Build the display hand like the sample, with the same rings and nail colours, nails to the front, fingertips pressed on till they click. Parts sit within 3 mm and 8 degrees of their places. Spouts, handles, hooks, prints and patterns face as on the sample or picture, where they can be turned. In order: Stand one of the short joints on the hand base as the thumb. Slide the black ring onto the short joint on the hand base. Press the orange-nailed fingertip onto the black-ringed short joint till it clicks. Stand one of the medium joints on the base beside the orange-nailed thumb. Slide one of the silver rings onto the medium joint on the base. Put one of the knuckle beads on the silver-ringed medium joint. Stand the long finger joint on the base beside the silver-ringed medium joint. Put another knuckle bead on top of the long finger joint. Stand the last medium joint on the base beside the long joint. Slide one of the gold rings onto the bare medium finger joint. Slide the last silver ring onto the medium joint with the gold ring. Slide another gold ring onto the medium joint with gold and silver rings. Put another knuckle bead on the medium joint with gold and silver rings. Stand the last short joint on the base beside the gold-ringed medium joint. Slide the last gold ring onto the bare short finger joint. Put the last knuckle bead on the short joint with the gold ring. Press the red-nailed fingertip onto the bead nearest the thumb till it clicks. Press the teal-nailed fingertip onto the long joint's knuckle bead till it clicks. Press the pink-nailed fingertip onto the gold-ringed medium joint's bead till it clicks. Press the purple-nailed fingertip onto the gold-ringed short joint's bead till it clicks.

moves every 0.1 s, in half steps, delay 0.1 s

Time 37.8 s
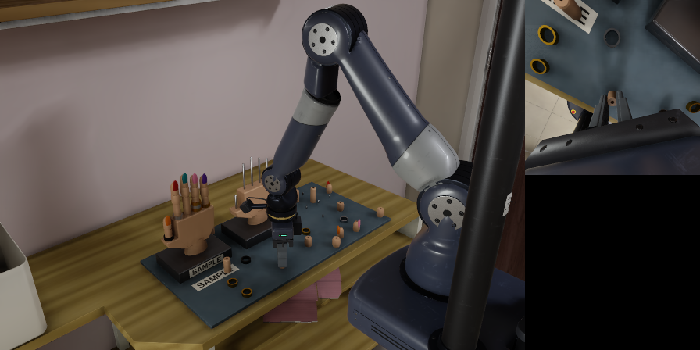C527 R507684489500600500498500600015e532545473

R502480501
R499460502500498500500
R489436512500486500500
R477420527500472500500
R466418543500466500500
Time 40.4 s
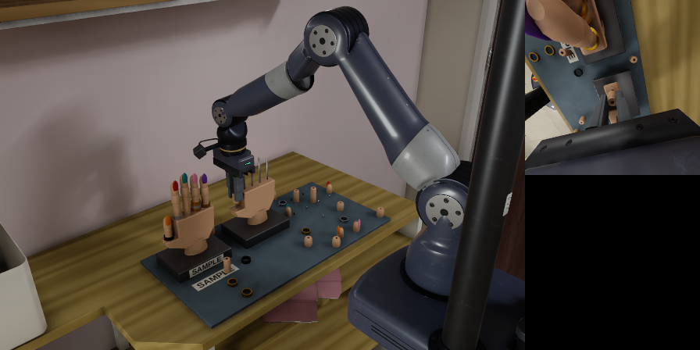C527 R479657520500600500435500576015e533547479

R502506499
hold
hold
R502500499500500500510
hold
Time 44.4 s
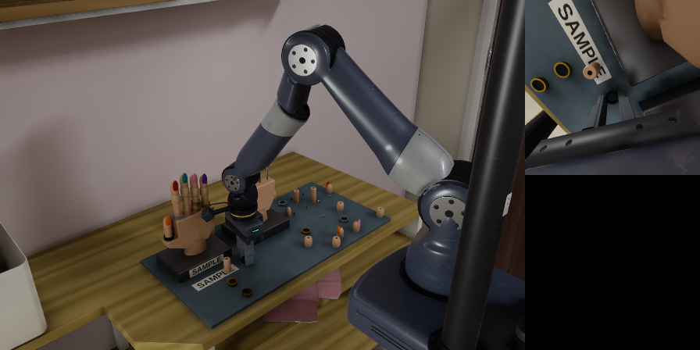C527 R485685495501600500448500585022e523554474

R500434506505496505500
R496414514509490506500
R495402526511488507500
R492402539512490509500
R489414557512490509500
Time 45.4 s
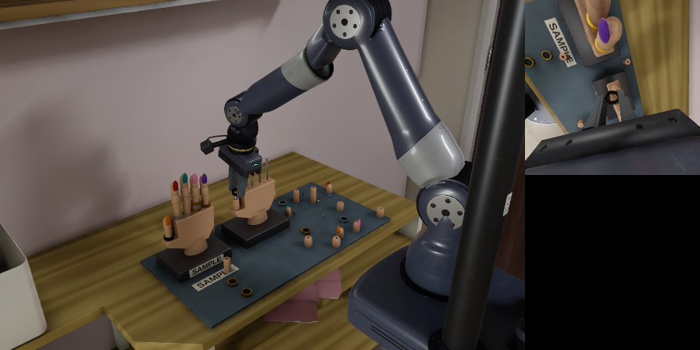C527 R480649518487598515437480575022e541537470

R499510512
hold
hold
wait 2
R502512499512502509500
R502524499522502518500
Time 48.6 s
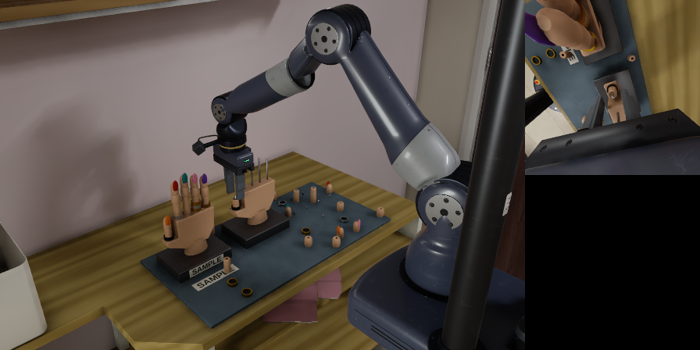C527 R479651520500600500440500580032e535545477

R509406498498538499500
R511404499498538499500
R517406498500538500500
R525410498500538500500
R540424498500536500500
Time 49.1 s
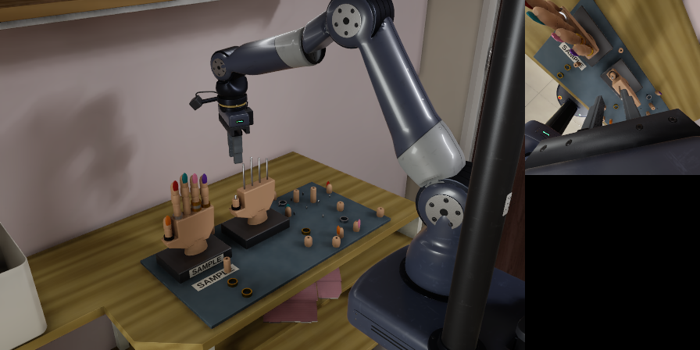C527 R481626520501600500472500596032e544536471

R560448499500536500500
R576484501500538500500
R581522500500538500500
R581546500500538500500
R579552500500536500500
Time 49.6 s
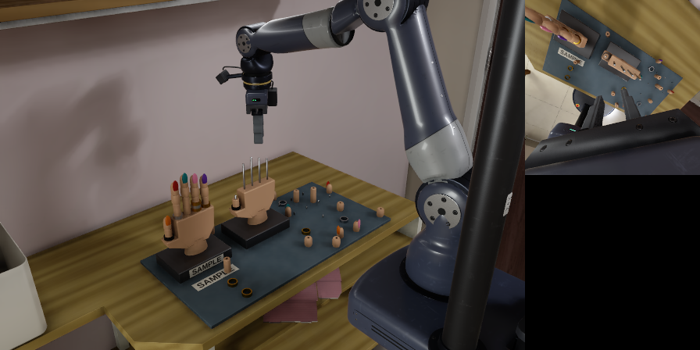C527 R497617520500600500507500600032e556529466

R577552499500536500500
R577554499500538500500
R575554499500538500500
R573558498500536500500
R572560500500536500500
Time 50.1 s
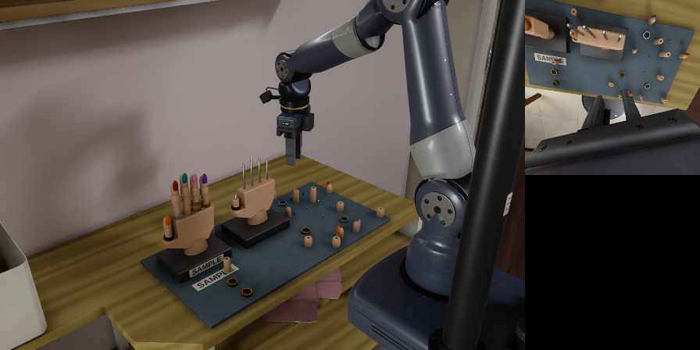C527 R518632520500600500542500591032e563527465

R570562502500538500500
R566566501501538498500
R562570500501536498500
R556574500500536500500
R552578499500538500500
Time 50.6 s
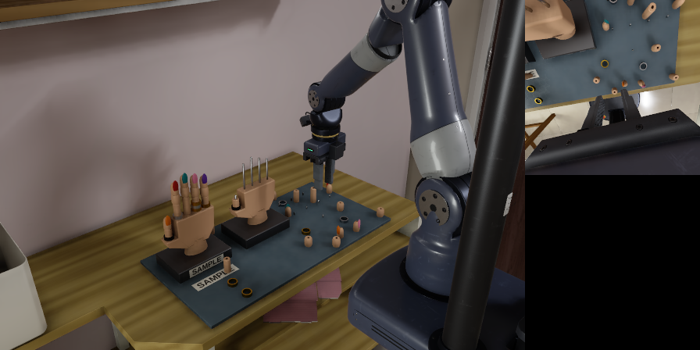C527 R536650520500600500571500571032e566528471

R542578498500536500500
R531576500500534500500
R520568501500530500500
R510552501500522500500
R504532499500512500500
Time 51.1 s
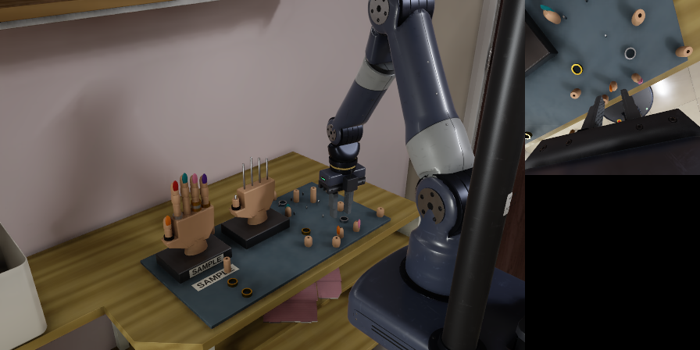C527 R546671520500600499590500544032e563536486

hold
hold
hold
R501522498500504500500
R501542498500508500495
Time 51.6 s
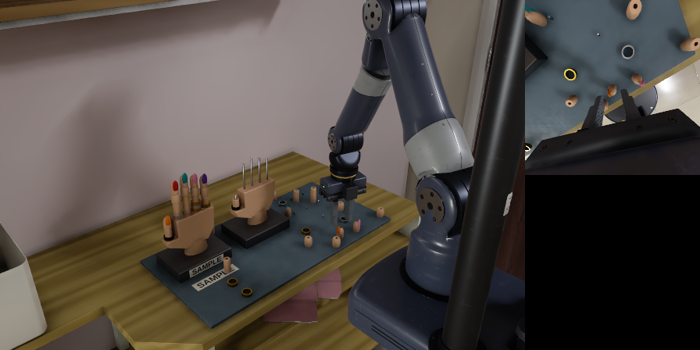C527 R547675520500600499592500539032e561539489

R500544500500508500500
R500536500502506501500
R500520500
R502504499500502500500
hold
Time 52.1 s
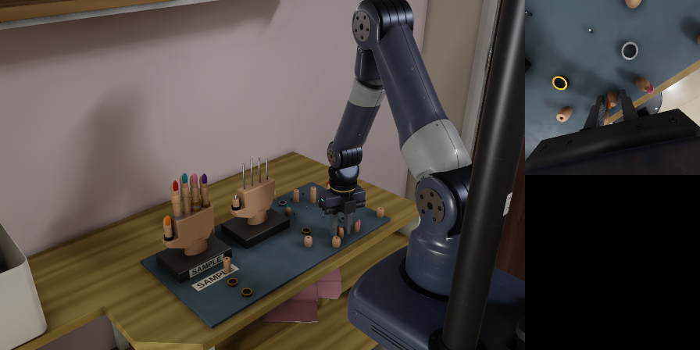C527 R547684520500600500594500534027e558545496

R501498498500500500472
R500500500
hold
hold
R500496500
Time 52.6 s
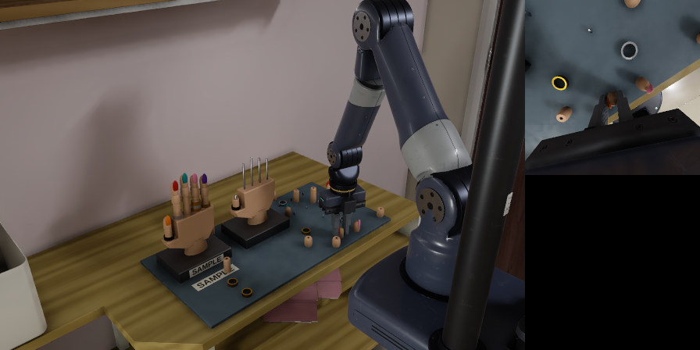C527 R547684520500600500594500533017e558545496

R498480499500496500500
R494462498500490500500
R482446497500480500500
R468436498500470500500
R457432499502464501500
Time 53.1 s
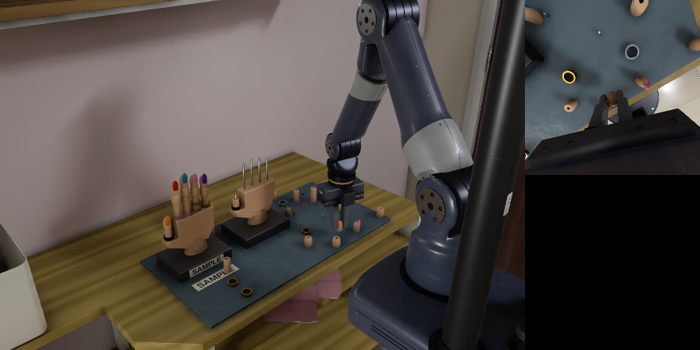C527 R545679520500600500592500538017e559540490

R455434499502462501500
R454436501500462500500
R452438500499464502500
R451438500499464502500
R452438500500462500500
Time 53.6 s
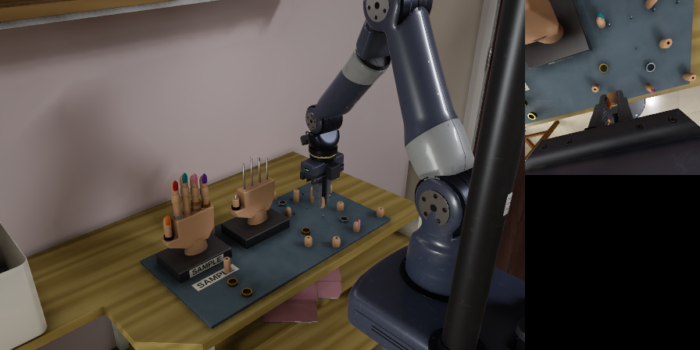C527 R532659520500600501572500570017e560532477

R452438500500462500500
R451438500502464501500
R451438500502464501500
R451438500500464500500
R451440500500464500500
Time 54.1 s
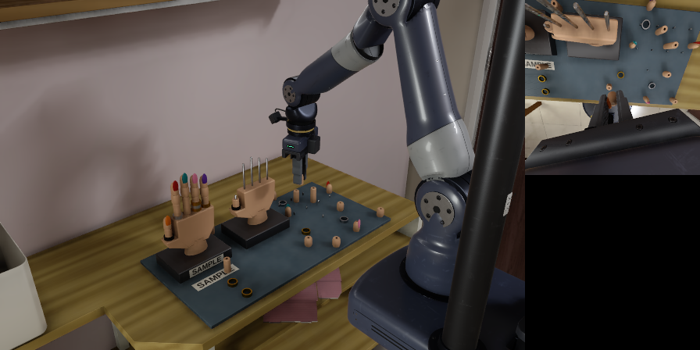C527 R518642520499600502543499590017e560529469

R451440500502462501500
R449442499502462501500
R446442501502464501500
R442448500500464500500
R440454499500464500500
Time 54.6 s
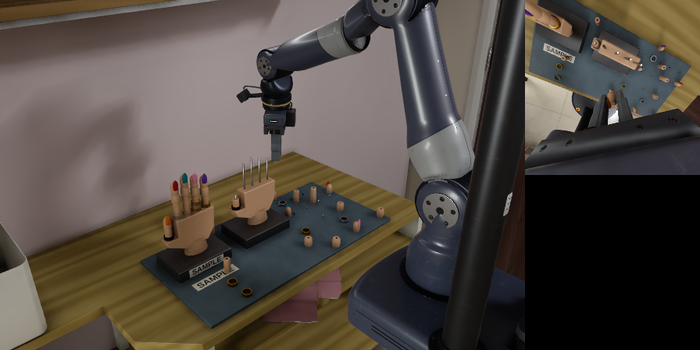C527 R504626520499600502509498600017e558528465

R434466499502462501500
R430480500502462501500
R437512502502464501500
R448544501502464501500
R463564501502464501500
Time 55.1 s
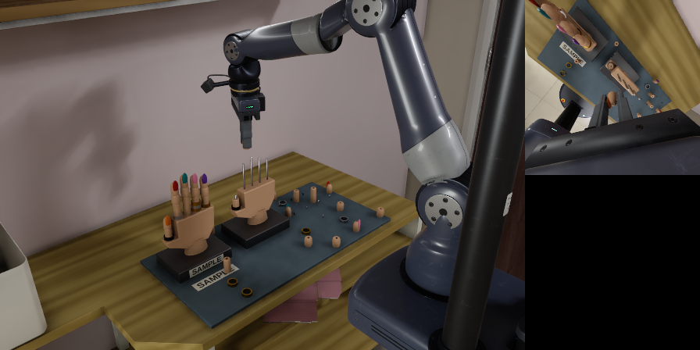C527 R485620520499600503474497596017e549533468

R477572500502464501500
R489574501502464501500
R496570501502466501500
R498560499502472501500
R501544498500478500500
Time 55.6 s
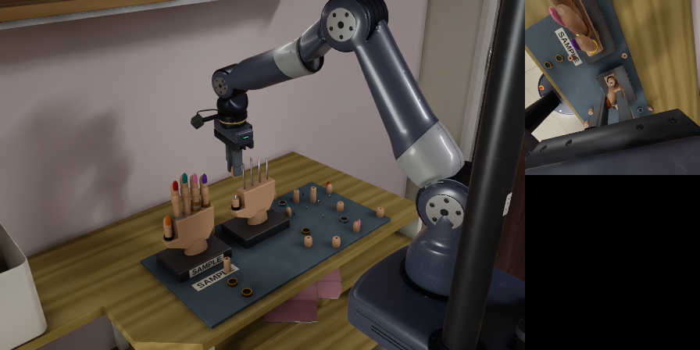C527 R479638520498600503445496584017e540540473

R502522499500488500500
R504506501
hold
R502498499500500500500
R502498499
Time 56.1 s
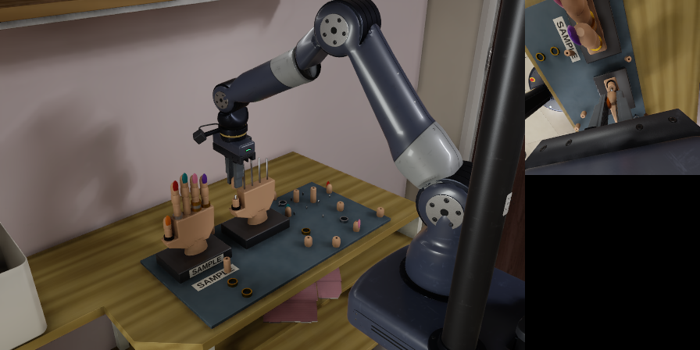C527 R479646520498600503435496575017e538542475

hold
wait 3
R502516499500502500500
R502532499500506500500
R502532501
R502520501
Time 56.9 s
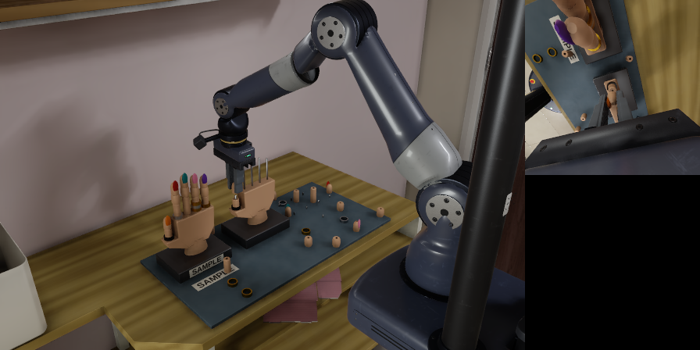C527 R479650520498600503436496577017e537543476

R502516499500500500500
R502520499
R502524499
R504526499
R504526499
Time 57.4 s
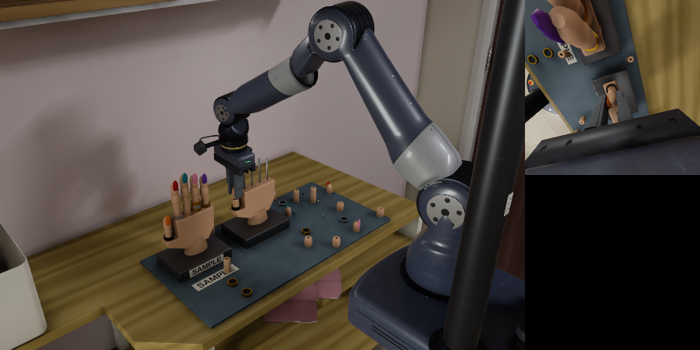C527 R479653520498600504437496577017e535544477

hold
hold
R504506499
R504496499
hold
R504494499
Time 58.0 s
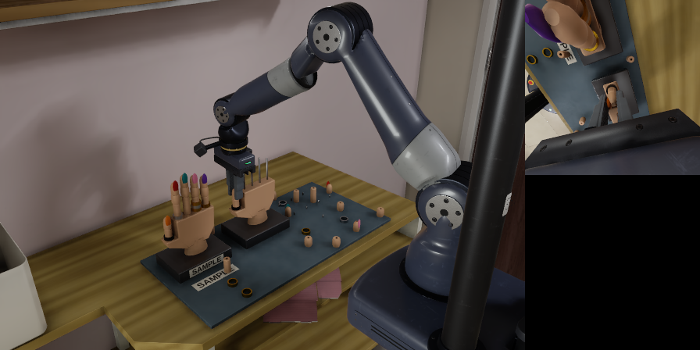C527 R479654520498600503437496577017e535545477

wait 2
R502494499500500500510
hold
R502496499
hold
R502488499
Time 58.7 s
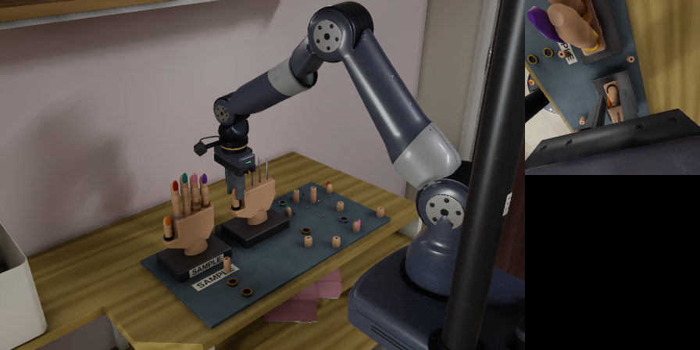C527 R479654520498600503437496577027e535544477

R502470499
R503450490
R498434475
R495434447498500499506
R492452419499498498500
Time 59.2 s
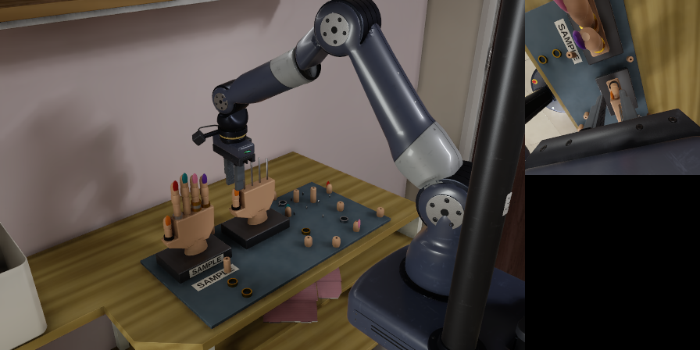C527 R478644517498600503437496577027e538540473

R490482404499498498500
R488510402
R491540413496498499500
R493568432
R495588455
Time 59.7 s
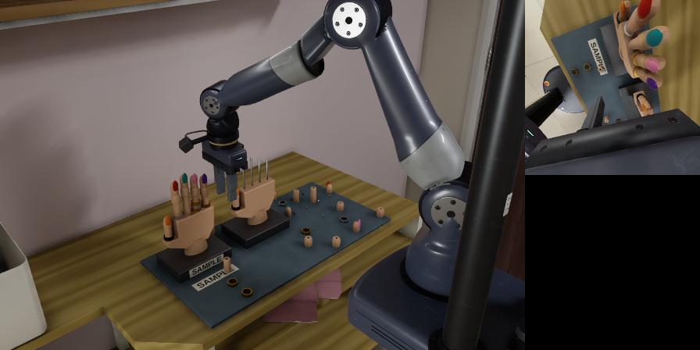C527 R475642494500600502435498576033e539536462

R497598470498498499500
R500594484
R502582492
R503566495498500499500
R503550497
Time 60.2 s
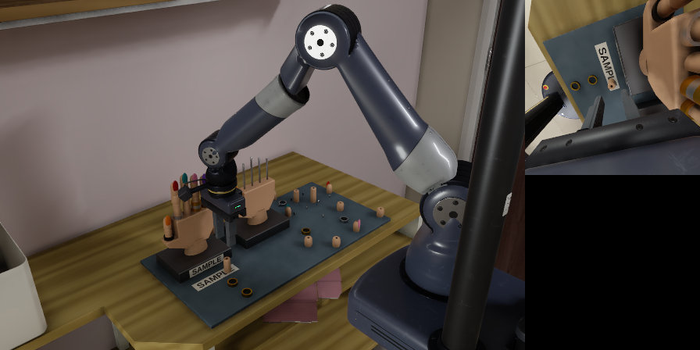C527 R475667486500600501435500576033e527545464

R502530501
R502512501
hold
hold
R502514501
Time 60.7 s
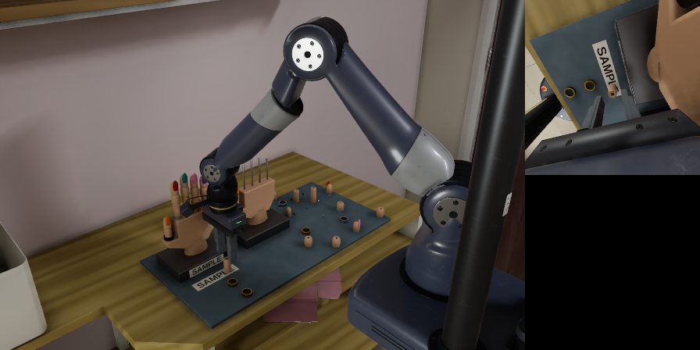C527 R475675486501600500435500576033e523549465

R502532501500500500493
R502536501
R502528501
R502514501
hold
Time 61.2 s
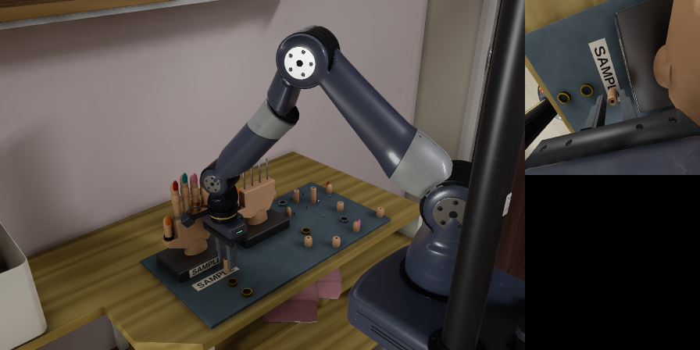C527 R475682486501600500435501576026e520553467

hold
R502498499500500500474
hold
hold
R502498501
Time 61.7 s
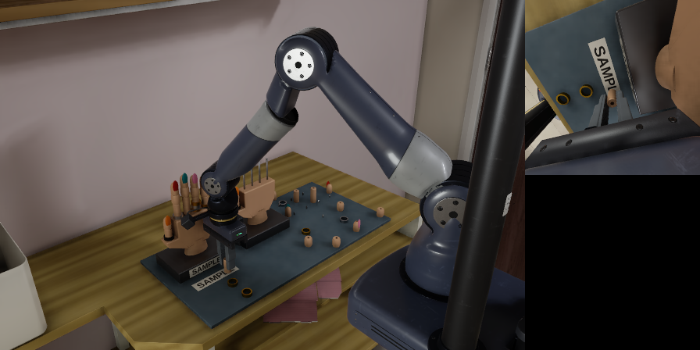C527 R475682485501600500435501576016e519554467

hold
hold
R502490501
R502472501
R502448501
R504424501
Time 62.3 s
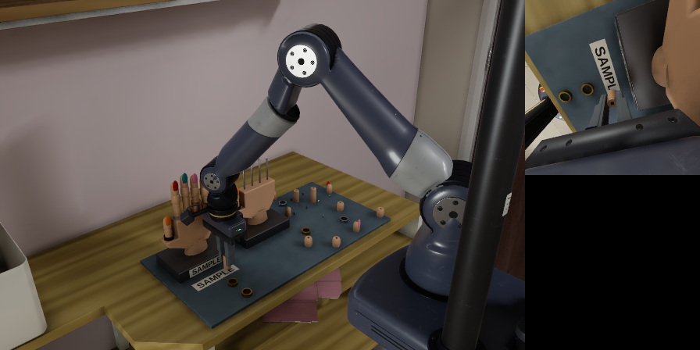C527 R474678486501600500435501576015e521552466

R505408503
R506400508
R506398516
R508402525
R512408540
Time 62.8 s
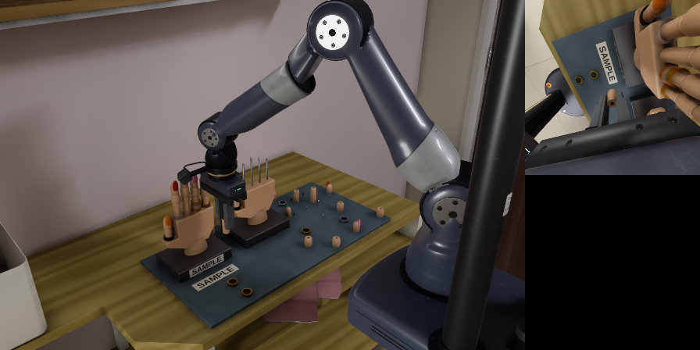C527 R475653488501600500435500576015e533540462

R518418558
R521428571
R522432576
R523434578
R523440580
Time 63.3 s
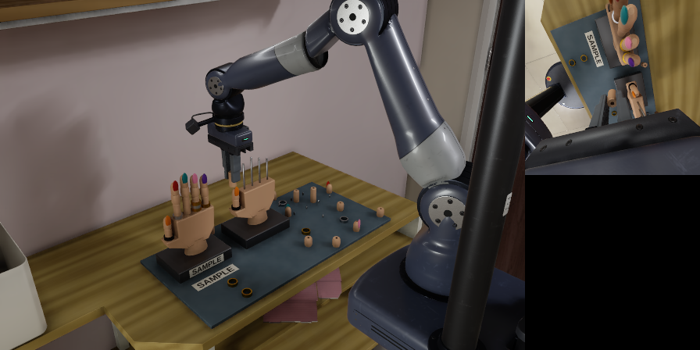C527 R479632506501600500435501576015e543535465

R522450576
R520462567
R518480552
R512502534
R506512516
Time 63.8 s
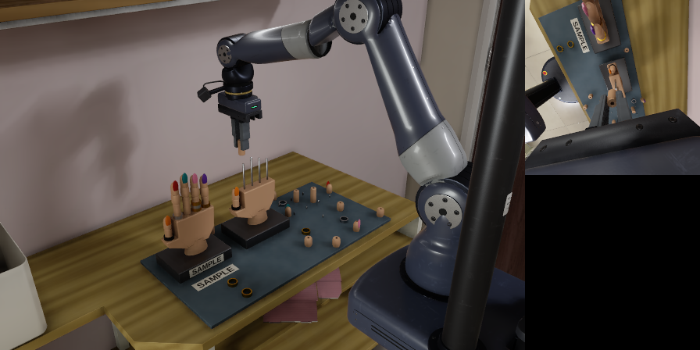C527 R484622523501600500435501576015e546536472

hold
hold
hold
R502518501
R500534500
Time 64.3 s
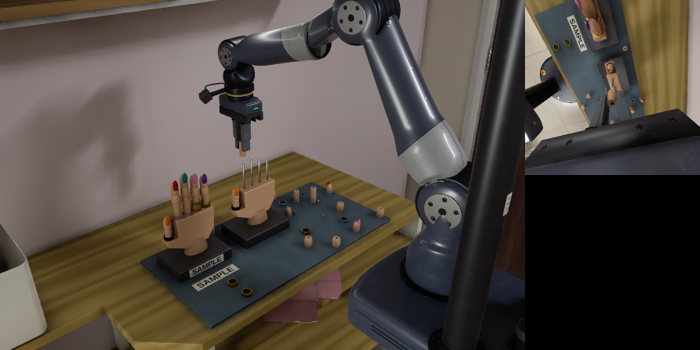C527 R484624525501600500435501576015e545536473

R500534500
R502524499
R504530499
R502540501
R502544501
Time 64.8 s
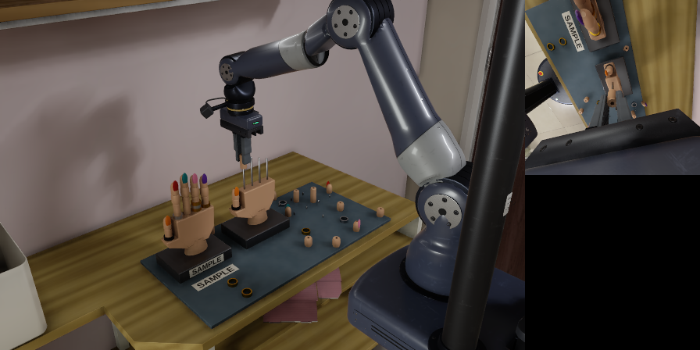C527 R484634525501600500435501576015e543538475

R502544499
R502544499
R502542501
R502532499
R502516499
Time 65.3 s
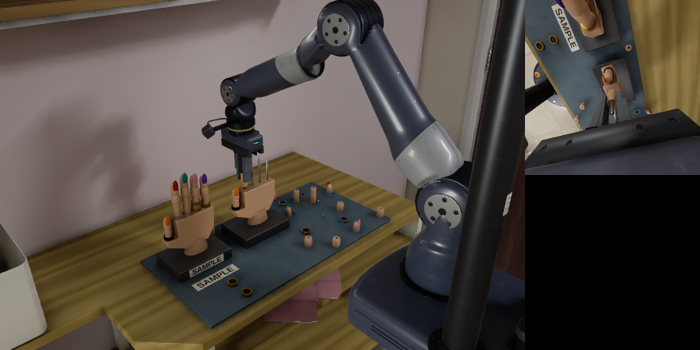C527 R485646525501600500435501576015e540542478

R502504499
R502500501
hold
hold
R502500499500500500510
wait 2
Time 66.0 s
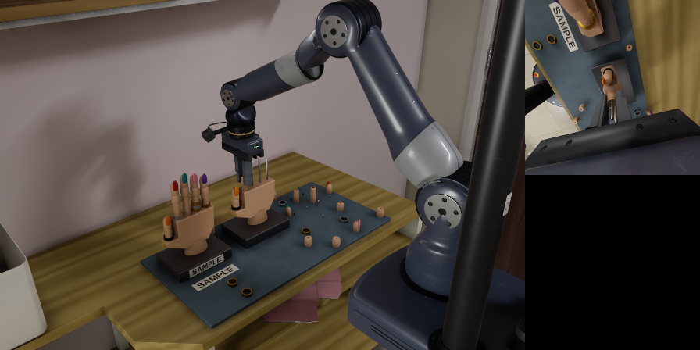C527 R485647525501600500435501576019e539543479

hold
R502494501
R502476501
R502454499
R504428499
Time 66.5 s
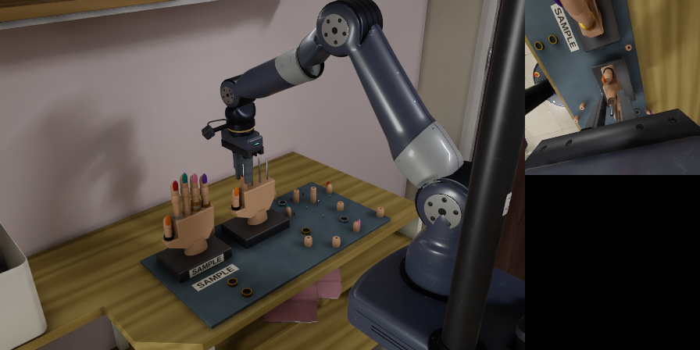C527 R484644525501600500435501576025e539542478

R510410501501500502514
R534414505
R562434510
R582480517
R592526520
